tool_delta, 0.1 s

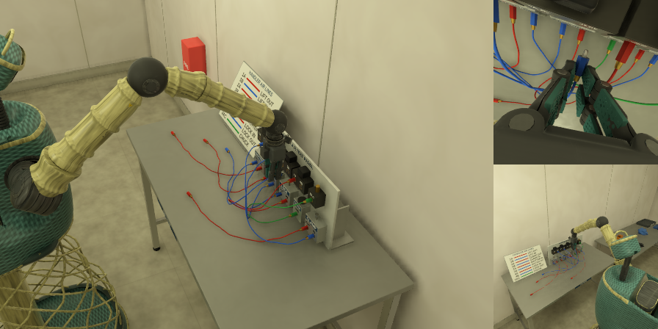R 99 1160 1433, 0 100 0, 41 0 -91, 13. Base. Camera 1368, 0 61 79, 100 0 0

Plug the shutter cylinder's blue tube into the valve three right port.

R504497500500500500487
